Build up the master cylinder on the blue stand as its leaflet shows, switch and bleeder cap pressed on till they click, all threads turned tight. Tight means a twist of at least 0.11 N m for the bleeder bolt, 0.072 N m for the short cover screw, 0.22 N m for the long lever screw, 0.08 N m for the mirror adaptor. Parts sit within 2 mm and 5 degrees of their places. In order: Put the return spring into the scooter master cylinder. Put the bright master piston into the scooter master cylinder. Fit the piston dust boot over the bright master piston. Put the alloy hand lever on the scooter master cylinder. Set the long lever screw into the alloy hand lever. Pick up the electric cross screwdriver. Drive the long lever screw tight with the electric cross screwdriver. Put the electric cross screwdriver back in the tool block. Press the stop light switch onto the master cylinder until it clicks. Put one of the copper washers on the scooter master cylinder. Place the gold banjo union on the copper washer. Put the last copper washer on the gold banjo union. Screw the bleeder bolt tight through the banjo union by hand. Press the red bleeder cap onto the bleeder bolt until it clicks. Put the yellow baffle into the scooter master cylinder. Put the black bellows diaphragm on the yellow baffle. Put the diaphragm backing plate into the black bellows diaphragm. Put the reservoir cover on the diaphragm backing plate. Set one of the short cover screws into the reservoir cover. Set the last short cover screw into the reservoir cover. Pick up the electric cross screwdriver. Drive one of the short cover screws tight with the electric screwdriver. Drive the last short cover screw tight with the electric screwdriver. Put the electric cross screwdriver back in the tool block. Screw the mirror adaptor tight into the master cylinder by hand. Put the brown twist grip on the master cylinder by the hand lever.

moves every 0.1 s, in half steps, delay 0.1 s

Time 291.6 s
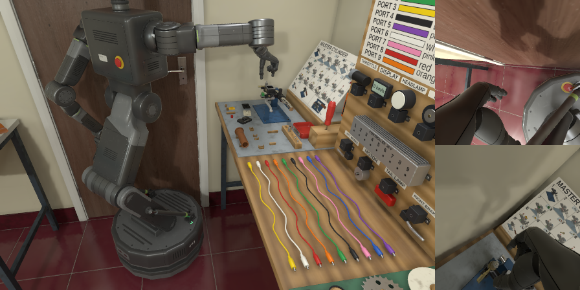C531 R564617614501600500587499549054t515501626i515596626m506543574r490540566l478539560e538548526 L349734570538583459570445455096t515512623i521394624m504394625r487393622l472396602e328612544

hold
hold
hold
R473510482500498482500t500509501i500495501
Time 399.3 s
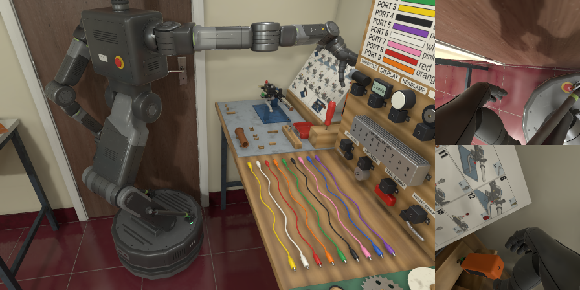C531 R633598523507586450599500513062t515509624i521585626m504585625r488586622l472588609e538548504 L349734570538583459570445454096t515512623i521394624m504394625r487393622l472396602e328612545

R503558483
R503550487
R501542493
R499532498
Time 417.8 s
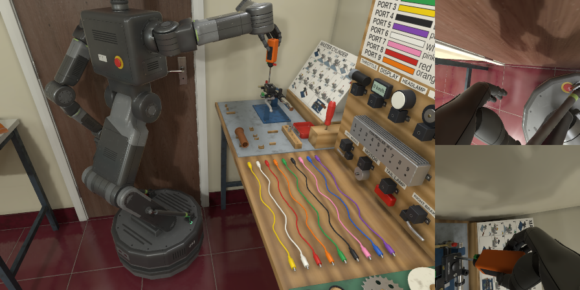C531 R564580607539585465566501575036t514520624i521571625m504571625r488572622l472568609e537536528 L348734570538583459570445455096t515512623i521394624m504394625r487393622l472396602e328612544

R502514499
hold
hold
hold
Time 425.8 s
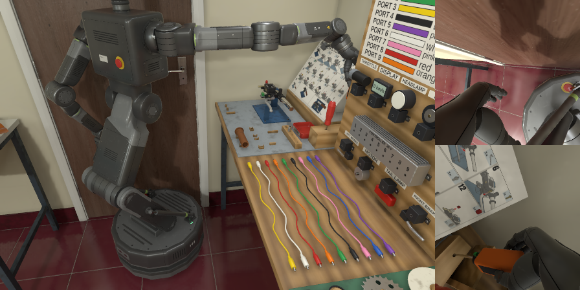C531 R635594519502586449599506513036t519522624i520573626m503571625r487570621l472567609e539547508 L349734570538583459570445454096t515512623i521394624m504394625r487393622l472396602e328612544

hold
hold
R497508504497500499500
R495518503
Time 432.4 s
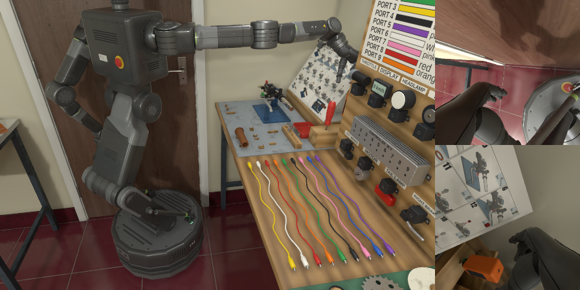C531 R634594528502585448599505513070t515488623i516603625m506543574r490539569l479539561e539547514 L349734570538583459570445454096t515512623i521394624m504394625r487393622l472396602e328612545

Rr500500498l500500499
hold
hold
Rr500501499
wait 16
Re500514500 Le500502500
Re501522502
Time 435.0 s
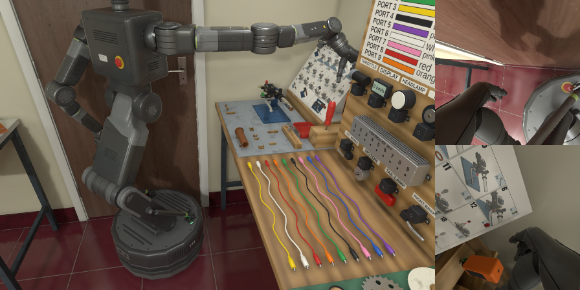C531 R634594528502586448599505512071t515488623i516603625m506543574r490540566l479539560e539552515 L349734570538583459570445454096t515512623i521394624m504394625r487393622l472396602e328612544

Re501520506
Re500522509
hold
Re498524510
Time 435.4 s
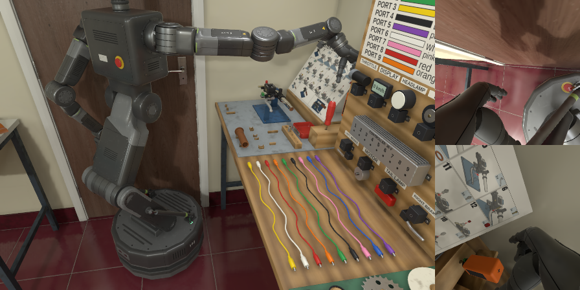C531 R634594528502586448599505512071t515488623i516603625m506543574r490540566l479539560e539556516 L349734570538583459570445454096t515512623i521394624m504394625r487393622l472396602e328612544

hold
Re498524514
hold
Re497522517
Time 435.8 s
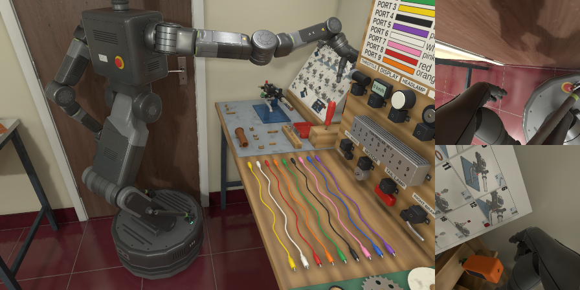C531 R634594528502586448599505513071t515488623i516604624m506543574r490540566l479539560e538560518 L349734570538583459570445455096t515512623i521394624m504394625r487393622l472396602e328612544

Re497522521
hold
Re497514517
R499498503e496516520
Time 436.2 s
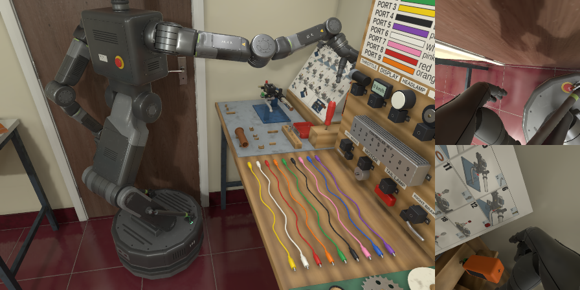C531 R634594527502585448599505512071t515488623i516604624m506543574r490540566l478539560e538563521 L349734570538583459570445454096t515512623i521394624m504394625r487393622l472396602e328612545

Re496516522
hold
hold
hold
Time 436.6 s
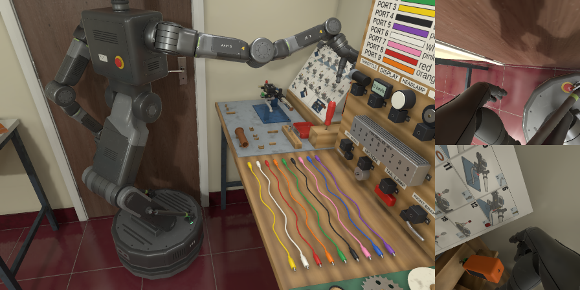C531 R634594528502585448599505513071t515488623i516604624m506543574r490540566l479539560e537565524 L349734570538583459570445454096t515512623i521394624m504394625r487393622l472396602e328612544

hold
R473522504506494504500t500508502i499498501
R446546504513488507500t500513502i499492501
R420568502519482511500t500516501i500488501
R411572502524478513500t500512500i500487500
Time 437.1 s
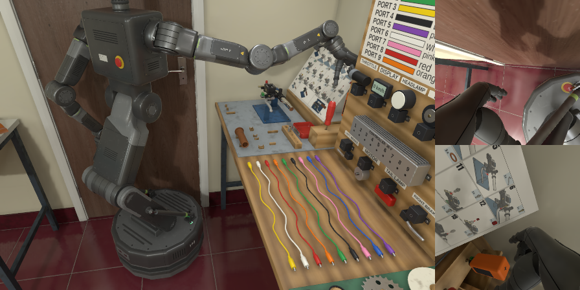C531 R628600528502588453598507518058t515498625i515598626m506543574r490540566l479539560e534578513 L349734571538583459570445455096t515512623i521394624m504394625r487393622l472396602e328612544

R403580504529474513500t500510500i500489500
R399582504531474513500t500512500i500489500
R397586504530472512500t500513500i500488500e424586419
R397586504530472512500t500511500i500489500
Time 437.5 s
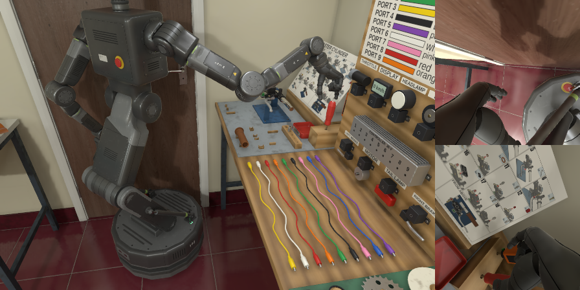C531 R609616529502596470593509536035t515513625i515582626m506543574r490540566l479539560e522595494 L349734570538583459570445455096t515512623i521394624m504394625r487393622l472396602e328612544

R397588504530470510500t500509500i500488500
R402582504529472508500t500508500i500495500
R412574504525476505500t500502500i500494500
R425564502522480504500t500504500i500496500
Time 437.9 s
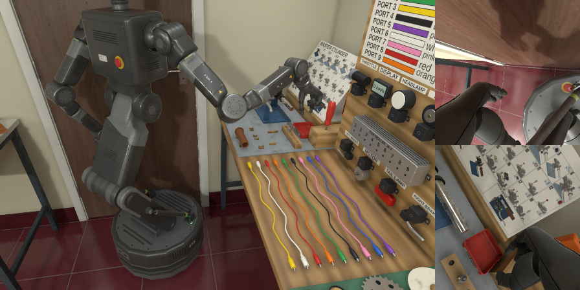C531 R590632530501599490584505554018t515524625i515571626m506543574r490540566l479539560e504610484 L349734570538583459570445454096t515512623i521394624m504394625r487393622l472396602e328612544

R445546503515486504500t501505499i501493499r500500499l500501499
R460534504510490502500t500501500i500498500r500500499
R479518504t500501500r500501500
Rr500500501l501500500
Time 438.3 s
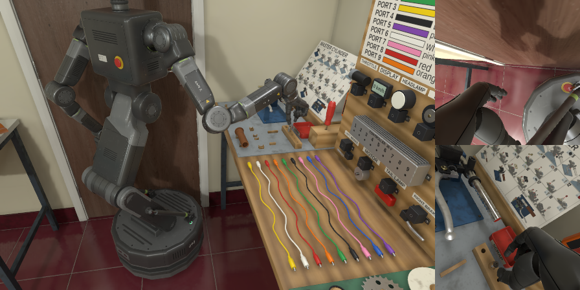C531 R579641530500600500578500562013t515527624i516566625m506543574r490540566l478539559e495615482 L349734570538583459570445454096t515512623i521394624m504394625r487393622l472396602e328612544

hold
R499500503
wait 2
R501514502
R502528504
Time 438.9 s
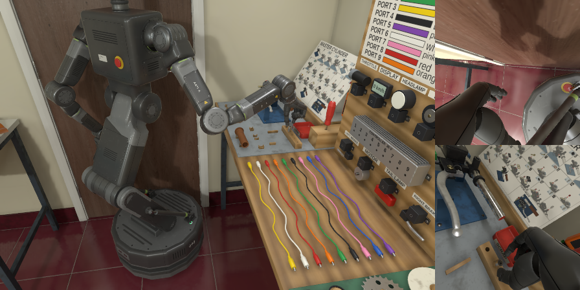C531 R579642530500600500578500562013t515527625i515567626m506543574r490540566l479539559e495615481 L349734570538583459570445454096t515512623i521394624m504394625r487393622l472396602e328612544

R502534504501500502500
R502526504
R501520502
R499514503
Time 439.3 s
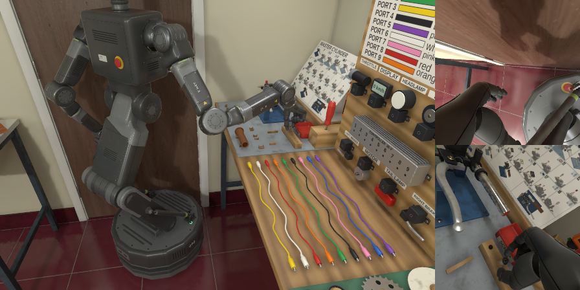C531 R579648530499600500578500562013t515527625i515567626m506543574r490540566l479539559e494616483 L349734570538583459570445455096t515512623i521394624m504394625r487393622l472396602e328612544

R499508503
hold
hold
hold
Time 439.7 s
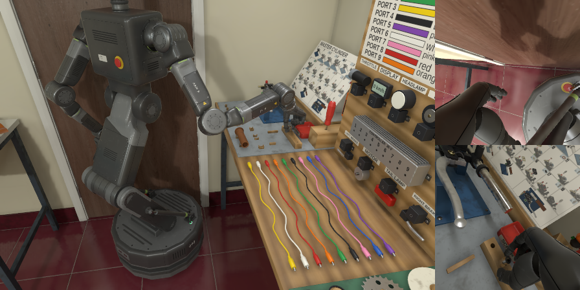C531 R579650530499600500578500562013t515527625i515567626m506543574r490540566l479539559e493616483 L349734570538583459570445454096t515512623i521394624m504394625r487393622l472396602e328612544

Rt500506500i500494500
R501498502
Ri500493500
Rt500505500i501493500
Rt500505500i501493500
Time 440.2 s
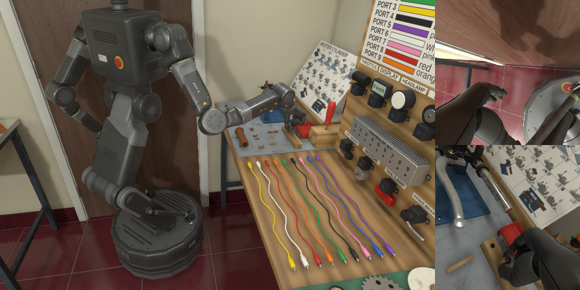C531 R579650530499600500578500562005t515532625i515561626m506543574r490540566l479539559e493616483 L349734570538583459570445454096t515512623i521394624m504394625r487393622l472396602e328612544

Rt500504498i501495498r500500499
Rt501510496i502489495m500500498r500500497l500500498
Rt501517494i503483493m500500497
Ri503483493m500500497r500500497l500500497
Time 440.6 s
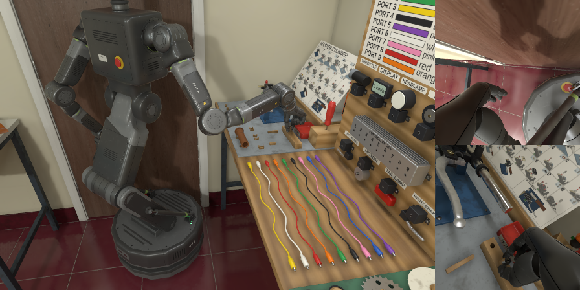C531 R580650530499600500578500562003t515534624i516558625m506544572r490540564l479539558e493616483 L349734570538583459570445454096t515512623i521394624m504394625r487393622l472396602e328612544

Rt501517494m500500497r500500497
Rt502517494m500500497r500500497l501501498
Rm500500497r500500497l501501498
Rm500500497r500500497l500501498
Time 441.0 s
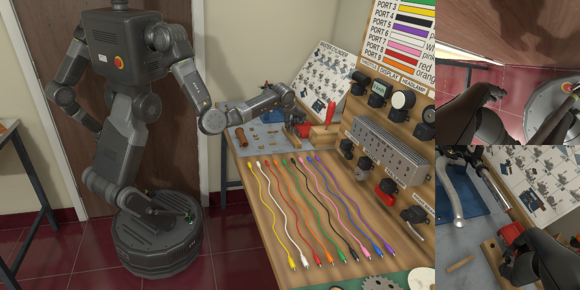C531 R580650530499600500578500562002t515534624i517558625m506544569r490540561l479540555e493616483 L349734570538583459570445455096t515512623i521394624m504394625r487393622l472396602e328612544

hold
Rt503516494m500500497r500501497l500500498
R499496503
R499486503m500500497l500501498
R497472504
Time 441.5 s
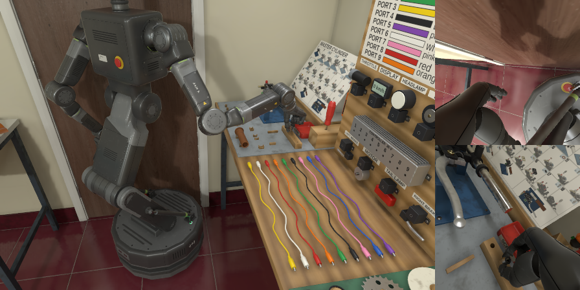C531 R579649530499600500578500562002t515534624i517559625m506544565r490541557l479541552e493616483 L349734570538583459570445454096t515512623i521394624m504394625r487393622l472396602e328612544

R492462511500498500500t503516495m500501498r499501499
R482460522500496500500
R471458550500490500500
R466454575500484500500r500502499
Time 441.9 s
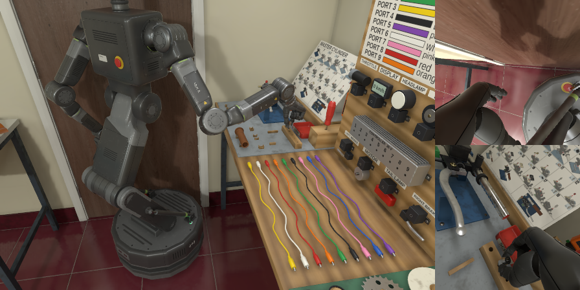C531 R578644531500600500578500563003t516534624i517558625m506545563r490541556l478542551e494615482 L349734570538583459570445454096t515512623i521394624m504394625r487393622l472396602e328612544

R470450596500480500500
R477450601498480501500e538494539
R485450604500478500500
R491450603500478500500
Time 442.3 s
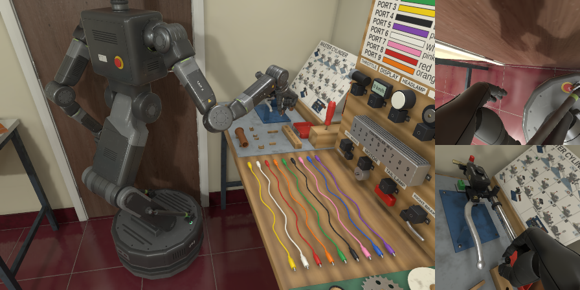C531 R571633550500600500568500573003t516534624i517558625m506545563r490543556l478542551e501614490 L349734570538583459570445455096t515512623i521394624m504394625r487393622l472396602e328612545

R498452604501478502500
R504454606501478502500
R513456607500478500500
R519460605500478500500
